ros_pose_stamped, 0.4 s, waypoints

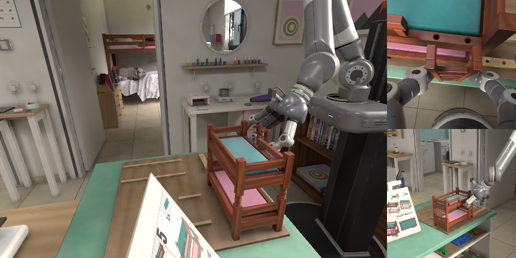R 479 261 154, 58 15 -80, 26 -97 0, 43, tips 0 -35 176, 30 96 176, 0 31 178, -30 95 177. Base. Camera 699 842 438, -1 -93 -36, -100 2 -2
pose: {position: {x: 0.4789, y: 0.2608, z: 0.1543}, orientation: {x: -0.942, y: -0.123, z: -0.311, w: 0.040}}
gripper: {position: 0.0430}
thumb: {thumb_x: 0.0000, thumb_y: -0.0348, thumb_z: 0.1760}
index: {index_x: 0.0303, index_y: 0.0957, index_z: 0.1763}
middle: {middle_x: 0.0000, middle_y: 0.0315, middle_z: 0.1777}
ring: {ring_x: -0.0303, ring_y: 0.0947, ring_z: 0.1766}
base: {forward: 0.0000, left: 0.0000, turn_left: 0.000}

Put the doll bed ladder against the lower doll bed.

pose: {position: {x: 0.4956, y: 0.2692, z: 0.1423}, orientation: {x: -0.945, y: -0.086, z: -0.314, w: 0.030}}
gripper: {position: 0.0277}
thumb: {thumb_x: 0.0000, thumb_y: -0.0269, thumb_z: 0.1737}
index: {index_x: 0.0303, index_y: 0.0956, index_z: 0.1764}
middle: {middle_x: 0.0000, middle_y: 0.0200, middle_z: 0.1748}
